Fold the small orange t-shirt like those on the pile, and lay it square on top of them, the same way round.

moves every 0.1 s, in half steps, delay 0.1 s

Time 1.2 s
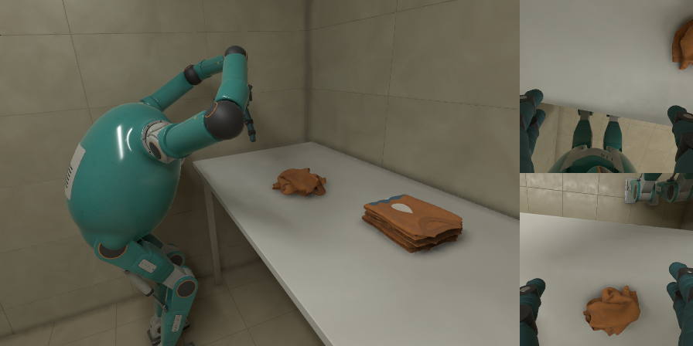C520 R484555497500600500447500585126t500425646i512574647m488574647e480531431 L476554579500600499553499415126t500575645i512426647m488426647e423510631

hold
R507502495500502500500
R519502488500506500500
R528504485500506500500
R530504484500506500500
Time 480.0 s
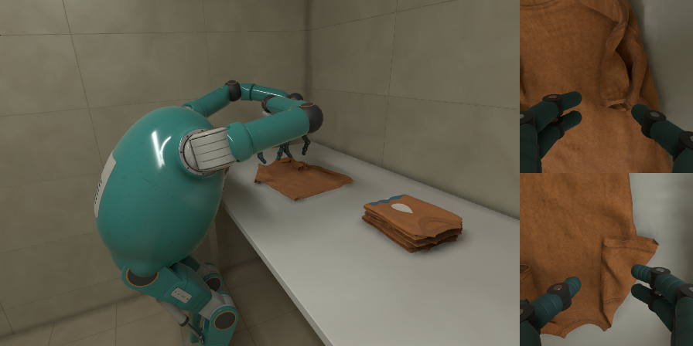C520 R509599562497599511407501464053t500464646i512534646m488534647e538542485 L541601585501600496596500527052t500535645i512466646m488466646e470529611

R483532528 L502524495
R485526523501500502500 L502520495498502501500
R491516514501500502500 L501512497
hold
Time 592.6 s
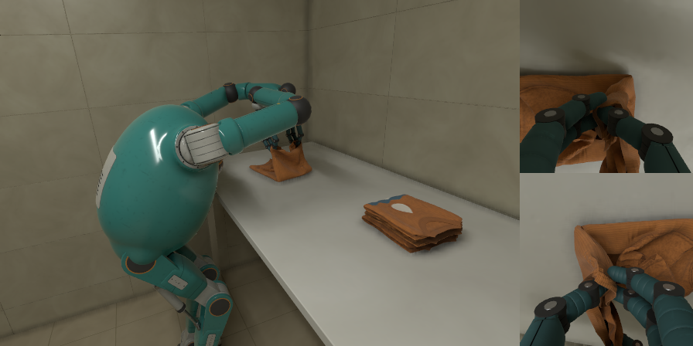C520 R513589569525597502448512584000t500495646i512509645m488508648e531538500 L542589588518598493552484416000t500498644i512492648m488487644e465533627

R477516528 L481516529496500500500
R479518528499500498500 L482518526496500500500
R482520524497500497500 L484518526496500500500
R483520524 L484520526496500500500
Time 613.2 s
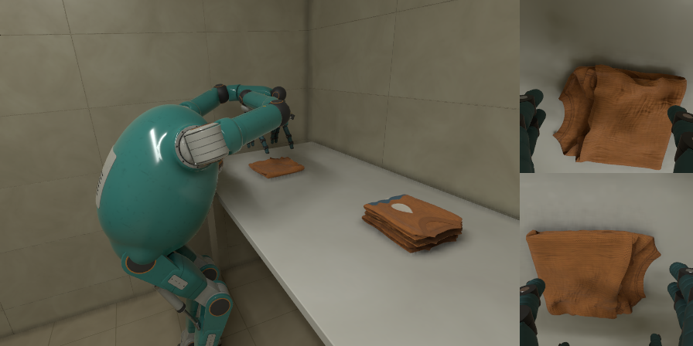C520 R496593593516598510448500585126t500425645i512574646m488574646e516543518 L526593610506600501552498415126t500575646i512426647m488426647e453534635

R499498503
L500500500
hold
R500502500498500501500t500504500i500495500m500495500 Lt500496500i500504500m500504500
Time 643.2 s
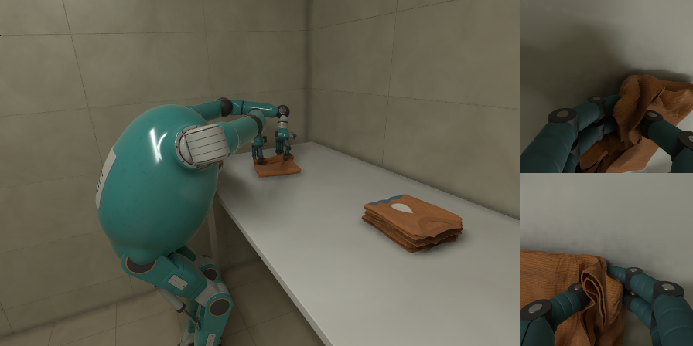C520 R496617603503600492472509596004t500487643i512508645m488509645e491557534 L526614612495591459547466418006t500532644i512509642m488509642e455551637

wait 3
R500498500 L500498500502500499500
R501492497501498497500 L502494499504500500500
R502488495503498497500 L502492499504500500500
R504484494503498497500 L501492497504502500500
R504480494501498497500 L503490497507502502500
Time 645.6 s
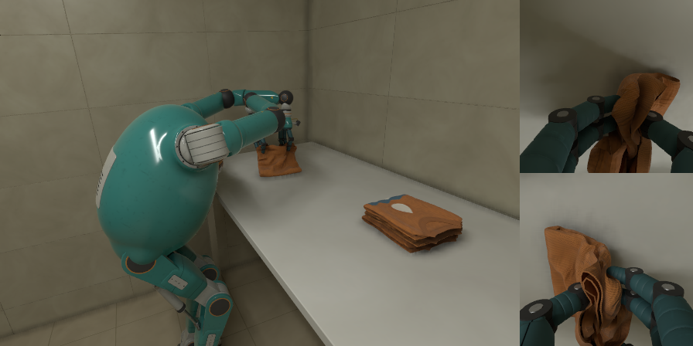C520 R501597592516599499465507594004t500487643i512508645m488508645e513549522 L529598606496599483543487411006t500532644i512509642m488509642e459540633

R506488487501498497500e516488485 L503484492506500498500e503482497
R504488488e514482486 L503486492504502499500
R503490490502498499500e510482492 L502488495504502499500
R500494496 L503492497
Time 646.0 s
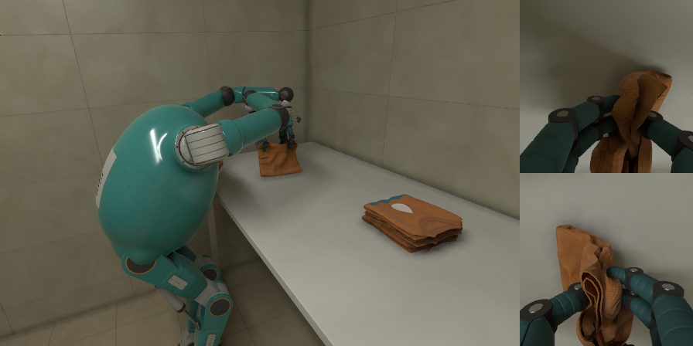C520 R502594589518598500464507593004t500487643i512508645m488508645e516546519 L530595604497599487542489410006t500532644i512509642m488509642e460537632

hold
hold
hold
hold
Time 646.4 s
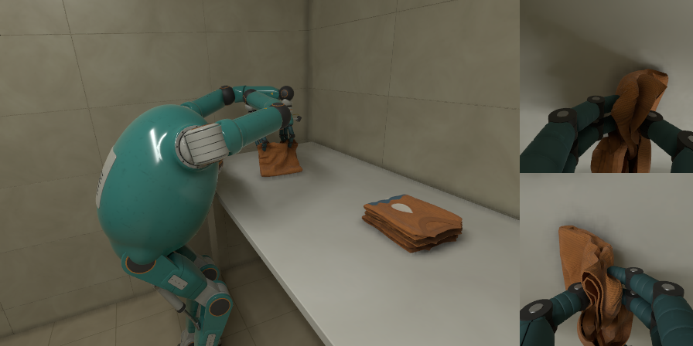C520 R502593588518598501464506593004t500487643i512508645m488508645e517545518 L531594604498599488542490410006t500532644i512509642m488508642e460536631

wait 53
R501494497502500499500 L501494497502500499500
R504486494504500499500 L502486495504500499500
R503482492506498498500 L502482493506500500500
R503480492506498500500 L504480494508502499500
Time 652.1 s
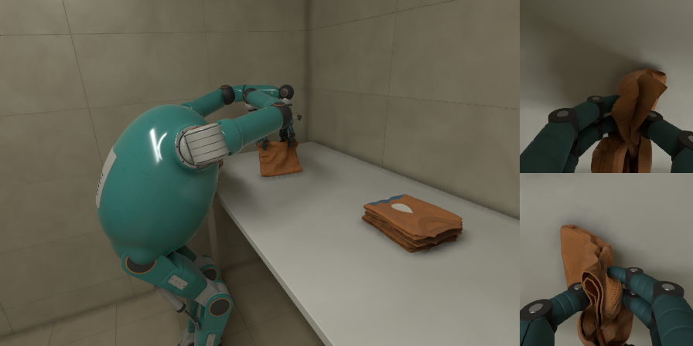C520 R502592588519598502463505593004t500487643i512508645m488508645e517545517 L531592603498599490542492409006t500532644i512509642m488508642e460535631

R505478491506498500500 L506478493510502498500
R505476491506498500500 L506474493510500498500
R505474491506498500500 L504472494510500498500
R505474491508496499500 L504474494510502498500
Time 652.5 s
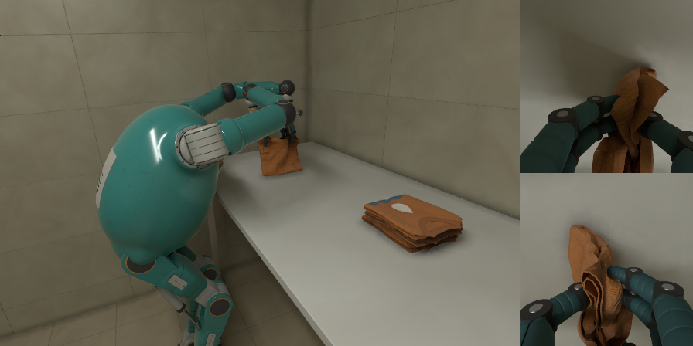C520 R503587586519598508462500592004t500487643i512508645m488508645e521543514 L532586602499600497541498409006t500531644i512508642m488508642e462532629

R507472491508496499500 L506472493510502498500
R506472493508498499500 L508472493511502500500
R506472493509498501500 L506472493511500500500
R506472493511498500500 L507472495511500500500
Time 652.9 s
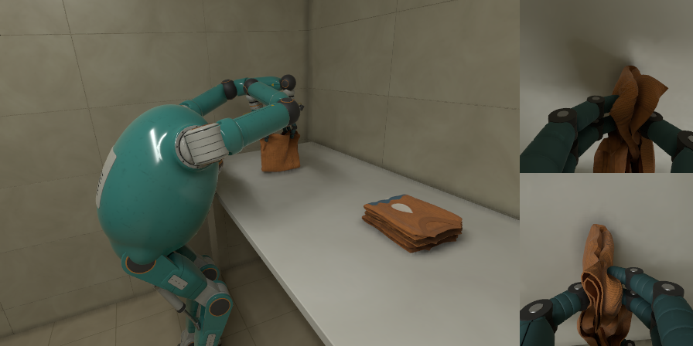C520 R504581584519597514460494591004t500487643i512508645m488509645e524541511 L533580601500600505540505408006t500531644i512508642m488508643e464529626

R508474493511500500500 L507472495513500499500
R506474493509500501500 L507474495511500500500
R507474495509500501500 L505474496511500500500
R506476498509498501500 L506476498511500500500
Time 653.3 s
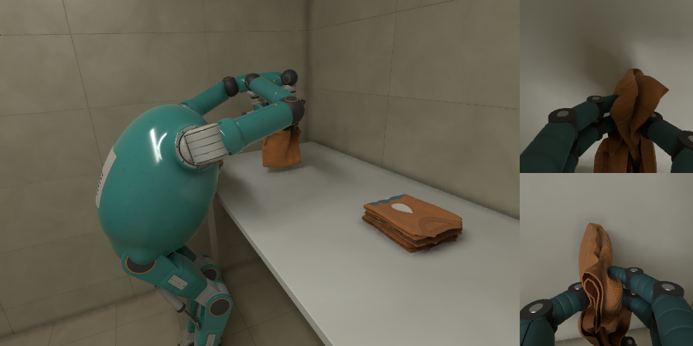C520 R506575583518596522459487590004t500488643i512508645m488509645e527539506 L535574600500599513540512409006t500531644i512508643m488508643e466525623

R507478497509498501500 L506478498509500501500
R505480496507500502500 L507480497509500501500
R506482498506500500500 L506482498509500501500
R504486499506500500500 L504486499506500500500
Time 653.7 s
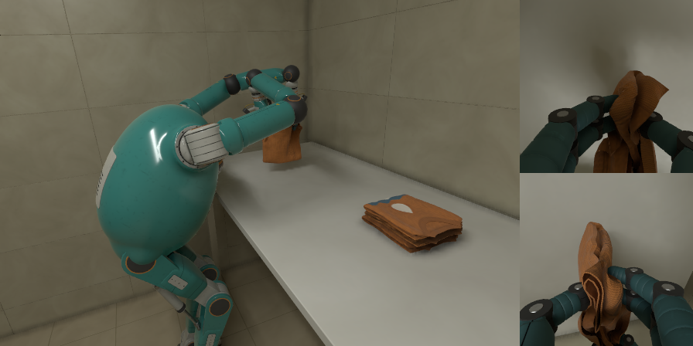C520 R507570583517595527459482589004t500488643i512508645m488509646e529538503 L536570600500598520540519410006t500531644i512508643m488508643e468523620

R502492499 L502492499
R500498500
hold
hold
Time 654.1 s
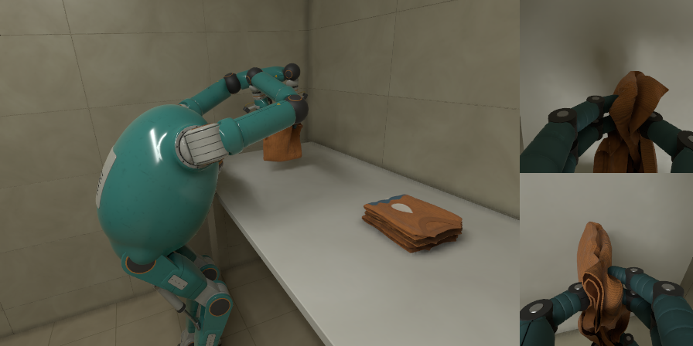C520 R508569583518594530459480589004t500488643i512508645m488509646e529538502 L536568600500598522540520411006t500531644i512508643m488508643e469521618

hold
hold
hold
hold
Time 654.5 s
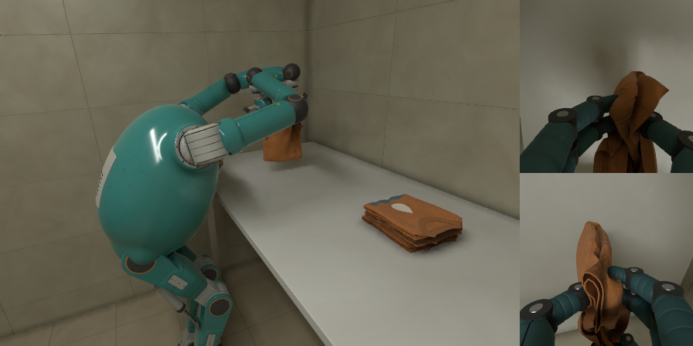C520 R508569583518594530459480589004t500488643i512508645m488509646e529538502 L536568599500598522540520411006t500531644i512508643m488508643e469522618

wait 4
R505496502503498501500 L506498504502500499500
R513494506504498500500 L513494506504500500500
R521494509504500500500e503492492 L518492508506500500500
R523492510504500500500e503492492 L521492509506500500500
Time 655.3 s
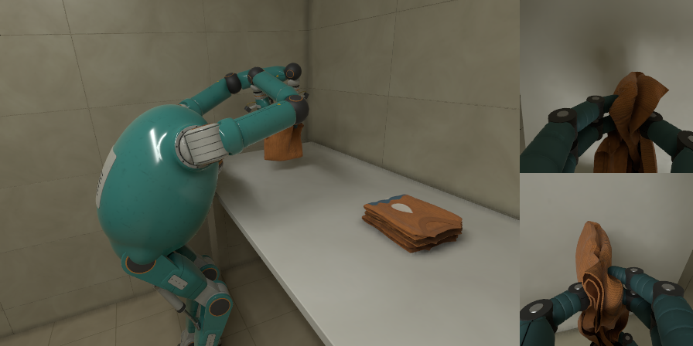C520 R509568584517593531458478588004t500488643i512508645m488509646e530538502 L538568600500597524540522411006t500531644i512508643m488508643e470521617

R523490510506500500500 L523490510506500500500
R524492512507500502500 L526490511508500499500
R527490513507498502500 L529488512508500499500
R527490513509498501500i500483492 L529488512508500499500
